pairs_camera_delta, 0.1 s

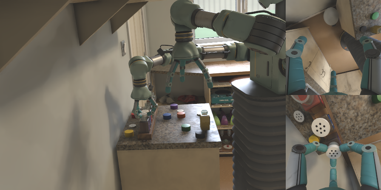R 2 99 1298, 10 96 28, 47 21 -86, 33, tips 0 -24 132, 22 12 131, -21 12 131. L 153 -39 972, 10 95 28, -5 -28 96, 142, tips 0 82 147, 71 -41 147, -71 -41 147. Base. Camera 568, -10 -95 -28

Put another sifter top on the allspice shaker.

R: position x=+0 y=+7 z=+2 grip=-15 thumb thumb_x=+0 thumb_y=+5 thumb_z=-2 index index_x=-7 index_y=-4 index_z=-4 middle middle_x=+7 middle_y=-4 middle_z=-4 | L: position x=+0 y=+0 z=+0 rotation rx=-0.1 ry=+0.0 rz=+0.0 | base forward=+0 left=+0 turn_left=+0.0
